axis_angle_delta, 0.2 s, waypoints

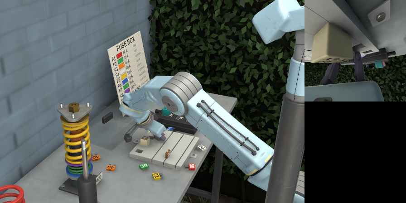R 669 123 36, 18 -54 -82, 95 31 0, 37. Base. Camera -517 670 819, 82 -37 -44, -41 -91 1

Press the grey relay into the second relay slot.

position: 0.0 0.0 0.0; gripper: 0.0
base: 0.0 0.0 0.0
